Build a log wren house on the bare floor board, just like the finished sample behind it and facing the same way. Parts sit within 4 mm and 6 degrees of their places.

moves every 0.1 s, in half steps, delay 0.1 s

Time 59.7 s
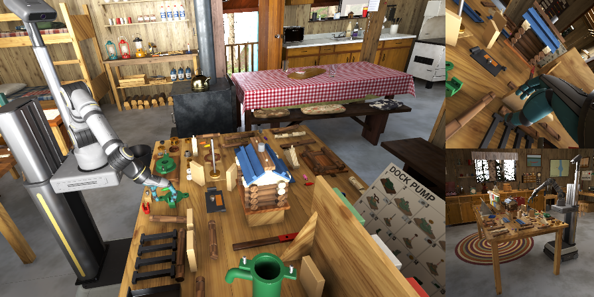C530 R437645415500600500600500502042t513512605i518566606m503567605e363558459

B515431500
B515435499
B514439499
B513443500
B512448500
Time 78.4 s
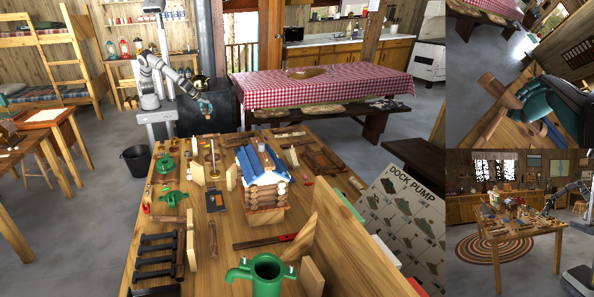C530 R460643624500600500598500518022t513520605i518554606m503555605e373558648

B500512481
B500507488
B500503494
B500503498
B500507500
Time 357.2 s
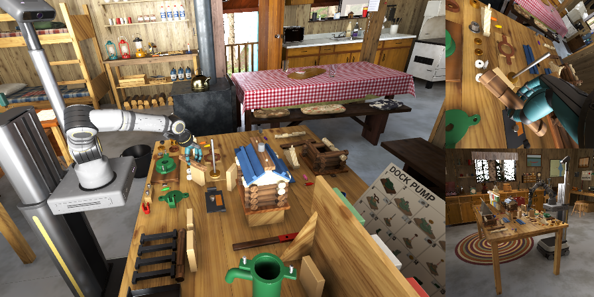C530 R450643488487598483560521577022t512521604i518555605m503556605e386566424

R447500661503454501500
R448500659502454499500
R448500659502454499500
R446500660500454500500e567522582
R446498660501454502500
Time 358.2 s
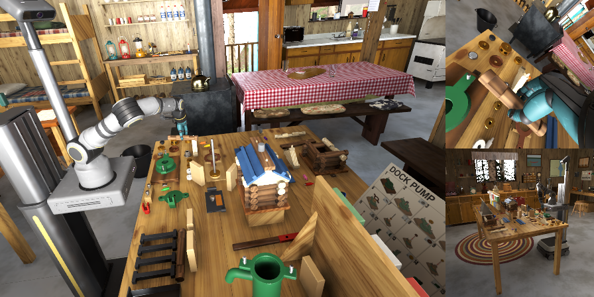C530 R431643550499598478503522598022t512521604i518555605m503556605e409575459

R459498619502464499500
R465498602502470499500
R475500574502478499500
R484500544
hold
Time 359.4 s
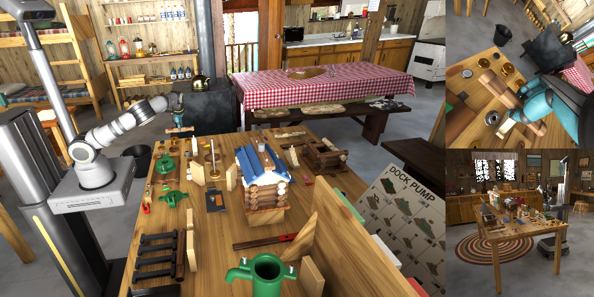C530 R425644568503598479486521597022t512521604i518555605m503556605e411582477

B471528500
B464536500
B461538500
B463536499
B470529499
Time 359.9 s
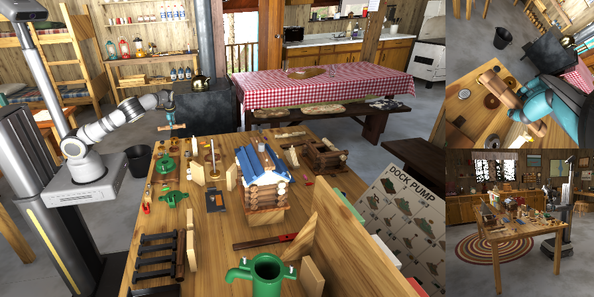C530 R405644583503598479487521597022t513521604i518555605m503556605e391582492

B481519500
B492509501
B498507500
B499513500
B497523500
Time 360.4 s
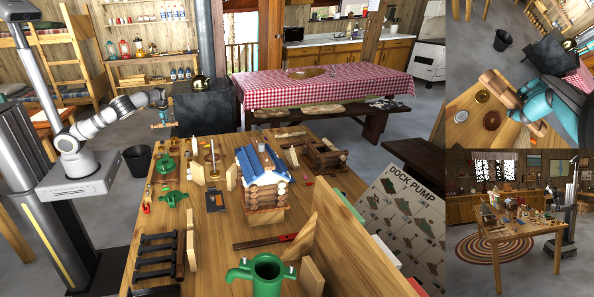C530 R400643587503598480487521597022t513521604i518555605m503556605e385582498

B496532500
B495540500
B494547500
B492554500
Rt500514497 B491560500
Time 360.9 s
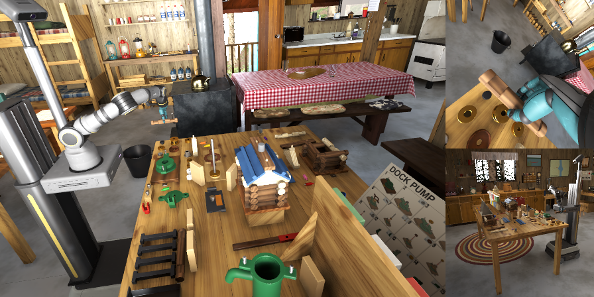C530 R394643609503598479487521597022t513521604i518555605m503556605e380582519

B491565500
B491569499
B490572499
B490574500
B490575500
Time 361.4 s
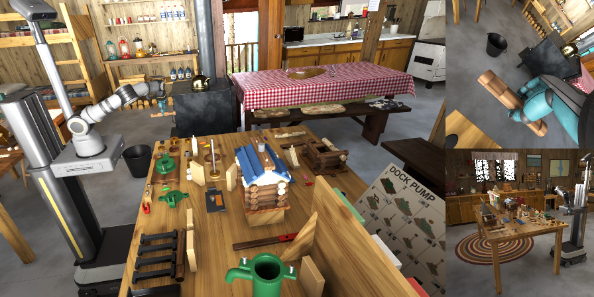C530 R384644644503598479487521597022t512521604i518555605m503556605e370582553

B490574500
B490573500
B490571500
B490568500
B491563500
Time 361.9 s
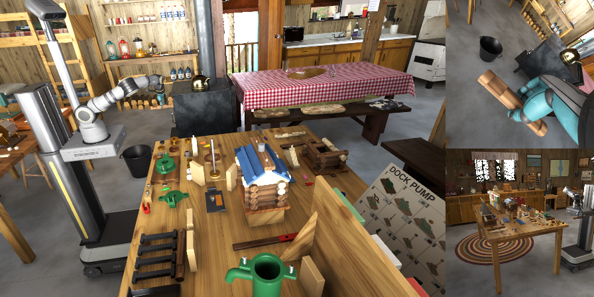C530 R375644676503598479487521597022t512521604i518555605m503556605e360582589

B492557500
B493551500
B494544500
B495537500
B496528499
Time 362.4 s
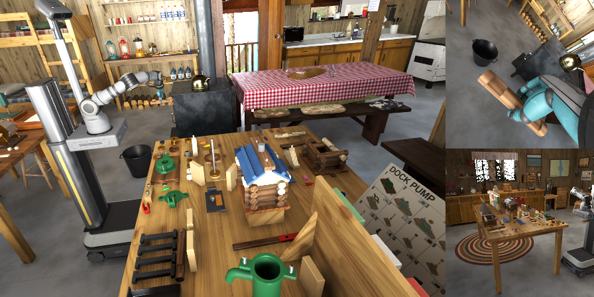C530 R368644702503598479487521597022t512521604i518555605m503556605e353582613

B497520499
B499511500
B500505499
B500504494
B500508487
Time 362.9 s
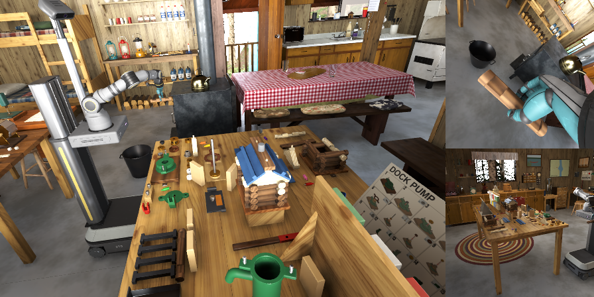C530 R366643709503598479487521597022t512521604i518555605m503556605e352582618

B500513480
B501518472
B501522465
B501526458
B501531452
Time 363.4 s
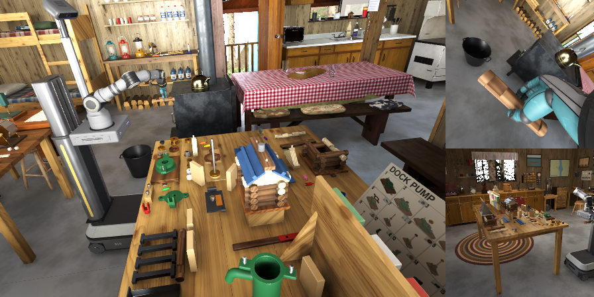C530 R375644709501598479496521598022t512521604i518555605m503556605e353582620

B502535446
B502539440
B502542434
B503545429
B503548425
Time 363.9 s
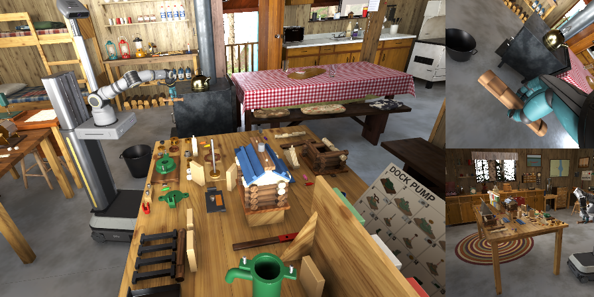C530 R395643706497598479516521596022t512521604i518555605m503556605e355582624

B504551422
B504553418
B504554415
B504556413
B505557411
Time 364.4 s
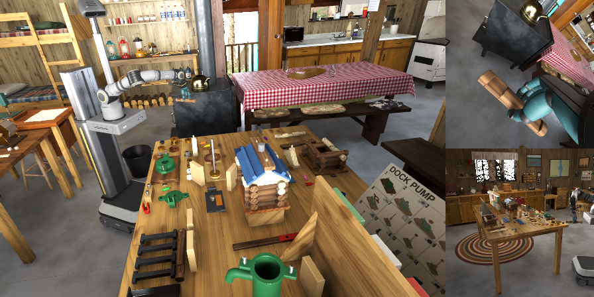C530 R420644695491598481543521588022t512521604i518555605m503556605e359582628

B505558410
B505558410
B504558410
B505557411
B505556412
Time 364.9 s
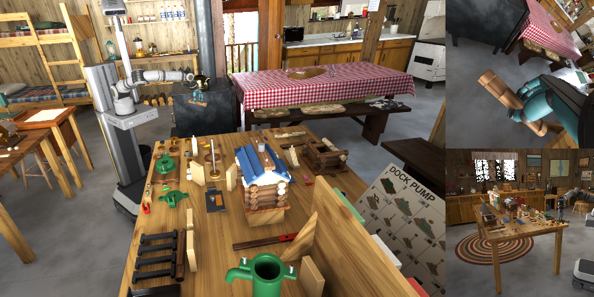C530 R444644675485598485569521570022t512521604i518555605m503556605e364582631

B504555414
B504553417
B504551420
B504549424
Rt502514496i500492498 B503547428
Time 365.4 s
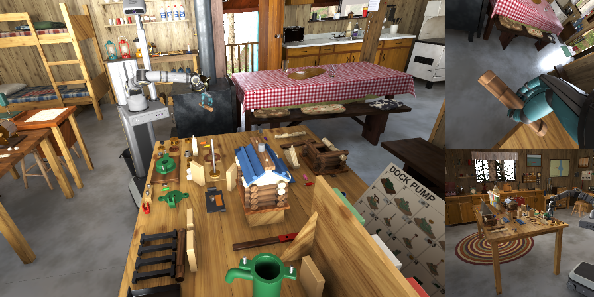C530 R459644651482598490586521546022t512521604i518555605m503556605e370582632

B502544433
B502540437
B502536443
B502532449
B501528456
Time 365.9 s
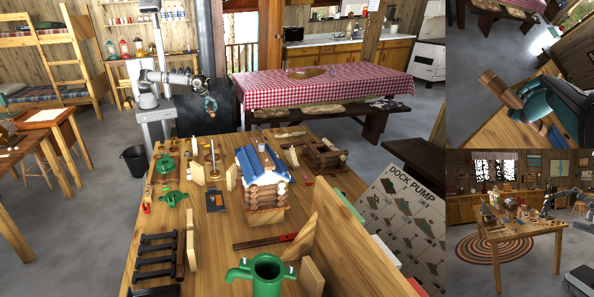C530 R466644628480598495595521524022t513521604i518555605m503556605e374582632

B501524463
B500520470
B500515476
B500510483
B500506491
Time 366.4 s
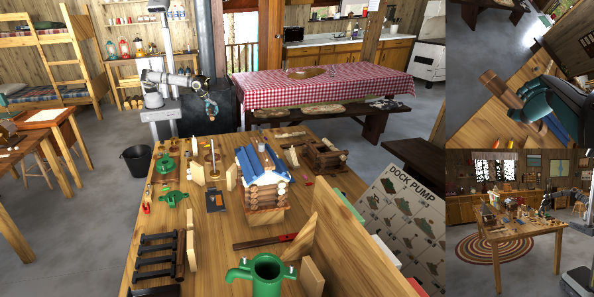C530 R467644619479598497597521515022t513521604i518555605m503556605e375582632

B500503497
R498498501 B500504500
B500508501
B500514500
B500519500
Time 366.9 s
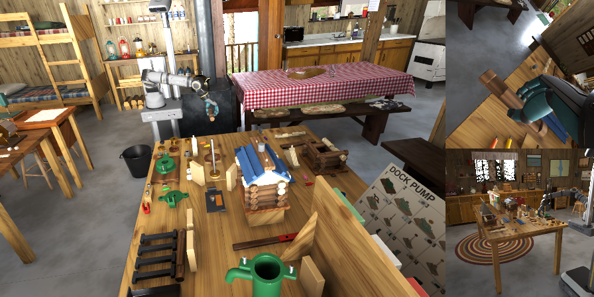C530 R470643619479598497597521514022t513521604i518555605m503556605e379582632

B500524500
B500529500
B500534500
B500538500
B500542500
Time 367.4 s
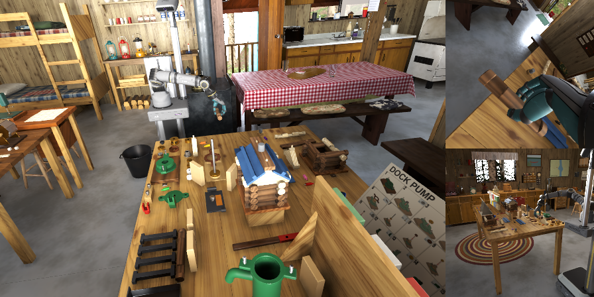C530 R485643621479598497597521514022t513521604i518555605m503556605e394582634

B500546499
B500551499
B500555499
B500558500
B500561500
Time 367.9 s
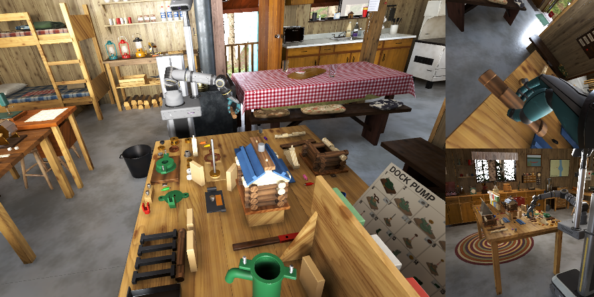C530 R511644624479598497597521514022t513521604i518555605m503556605e420582638

B500564500
B500568499
B500570499
B500572499
B500574500
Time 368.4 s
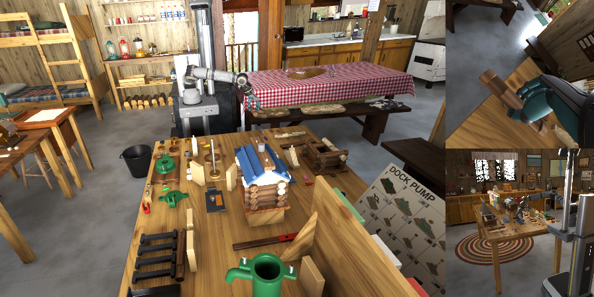C530 R541644628479598497597521514022t513521604i518555605m503556605e454582643

B500577500
B500578499
B501579499
B501579499
B500580499
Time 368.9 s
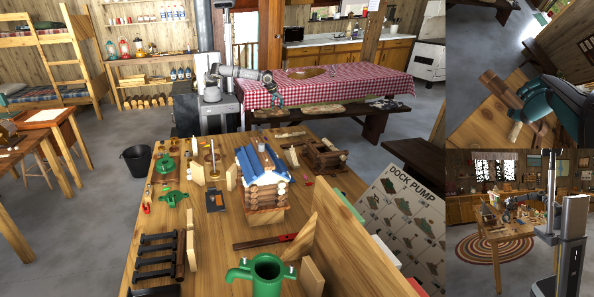C530 R584644634479598497597521513022t513521604i518555605m503556605e493582648

B499580499
B500580500
B500580500
B500579499
B500578499
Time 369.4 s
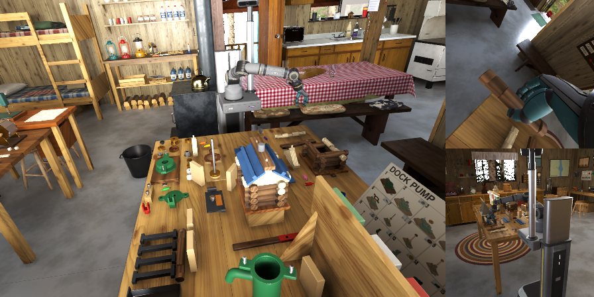C530 R621644638479598497597521513022t513521604i518555605m503556605e534582653

B500577499
B500575500
B500573500
Rt500514496i499491497m501495498 B500570499
B500568499
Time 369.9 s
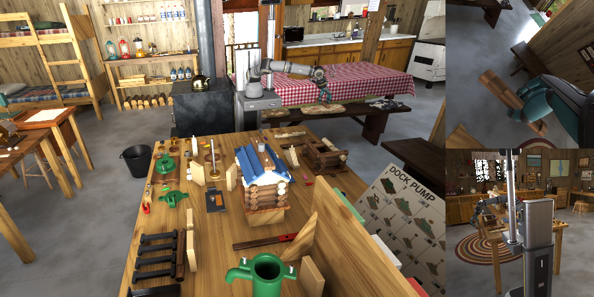C530 R659644643479598497597521513022t513521604i518555605m503556605e571582658

B500565499
B500563500
B500559500
B500555500
B500551499
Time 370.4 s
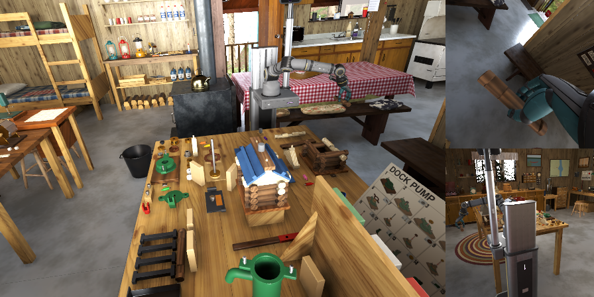C530 R693644648479598497597521513022t512521604i518555605m504556605e602582662

B500548499
B500544499
B500539500
B500534500
B500530500
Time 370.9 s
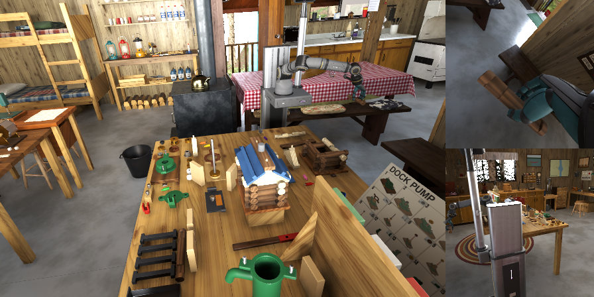C530 R713644650479598497597521513022t512521604i518555605m504556605e623582665

B500526500
B500521500
B500515500
B500510500
B500505500
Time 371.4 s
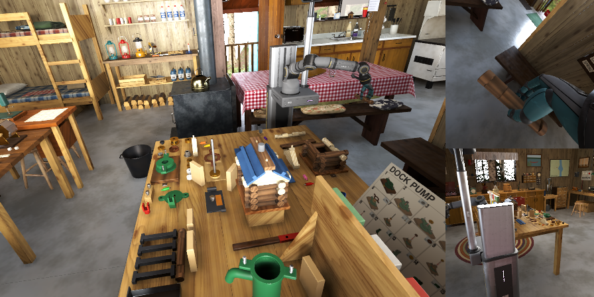C530 R724644651479598497597521513022t512521604i518555605m504556605e633582666

Rt502514496i500492498 B500503498
B500505493
B500509486
B501514479
B501518471
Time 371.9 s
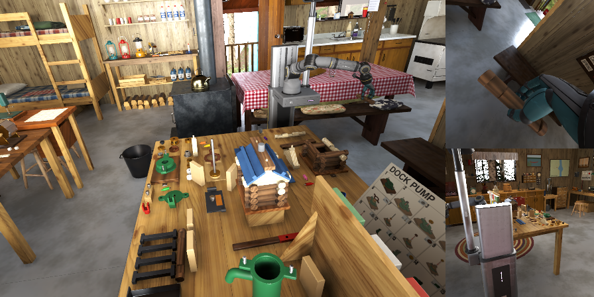C530 R724643648479598498597521509022t513521604i518555605m504556605e634582666

B501523464
B501527458
B501532451
B502536445
B502539439
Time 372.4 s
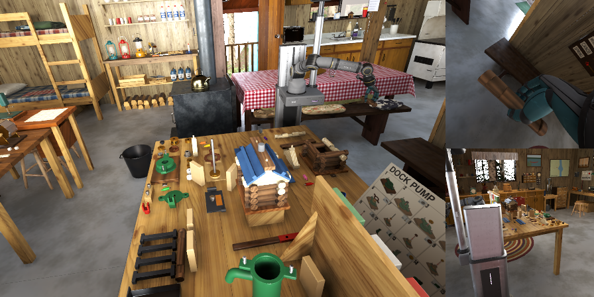C530 R724643635479598501598521496022t513521604i518555605m504556605e637582665

B503542434
B503546429
B503549425
B503551421
B504553417
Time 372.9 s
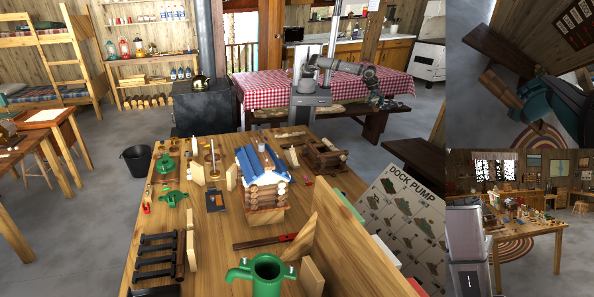C530 R718644612480598506594521472022t513521604i518555605m504556605e641582662

B504555414
B505557413
B505558412
B505558410
B504558409
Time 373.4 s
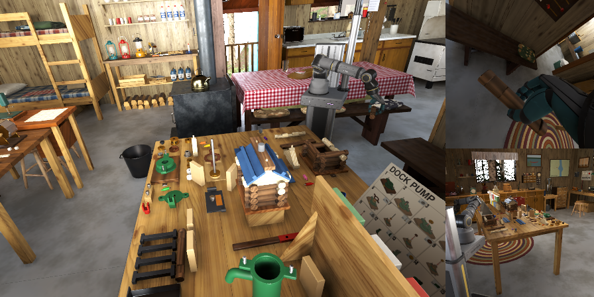C530 R701644584483598512579521442022t513521604i518555605m504556605e645582657

B505558410
B505557411
B505556413
B504555415
B504553418
